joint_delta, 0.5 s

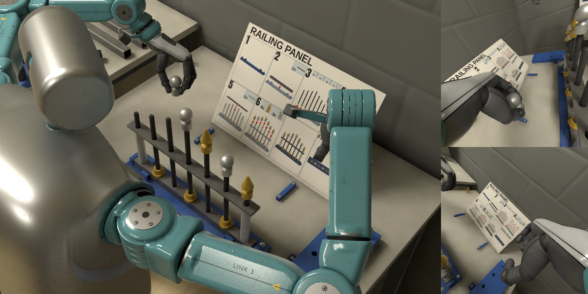R joints 105 78 -55 112 102 -88 24, 453 -333 351, -6 16 -98, 96 30 -1, 27, tips 16 18 106, 16 76 108, 6 44 74. L joints 102 53 -84 110 104 -56 13, 486 116 210, -25 -23 -94, -67 74 0, 15, tips 15 -31 124, 24 -59 125, 6 -62 125. Torso joints 217. Base. Camera -216 -690 1117, 50 47 -73, 68 -73 0

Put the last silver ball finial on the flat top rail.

R500500500500500500500501t500500500i500500500m500500500 L541466564611610430464486t502488497i498507498m500506498 B500500500
